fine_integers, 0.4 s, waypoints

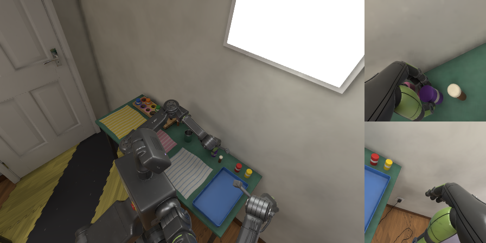R 339 -372 254, 0 0 -100, 100 0 0, 96, tips 15 -12 123, 21 106 124, 4 106 125, -13 107 122, -28 104 102. L 503 36 50, 1 0 -100, -91 -41 0, 26, tips 15 -24 124, 24 -66 126, 6 -64 125, -10 -41 62, -21 -40 56. Base. Camera -120 -431 1076, 42 55 -72, 83 -56 5
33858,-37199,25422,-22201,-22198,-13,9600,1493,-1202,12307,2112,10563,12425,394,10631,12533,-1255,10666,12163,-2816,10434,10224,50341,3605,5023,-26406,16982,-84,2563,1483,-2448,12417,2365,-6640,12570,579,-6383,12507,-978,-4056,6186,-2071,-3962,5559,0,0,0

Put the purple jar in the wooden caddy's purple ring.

33861,-37195,25418,-22208,-22205,-6,9600,1492,-1200,12307,2112,10562,12425,393,10631,12533,-1256,10666,12164,-2816,10434,10224,50302,3592,5394,-26403,16981,-80,1107,1582,-3484,12218,2271,-5933,12370,578,-6026,12305,-970,-4140,5737,-2087,-4002,5301,2,-25,-3
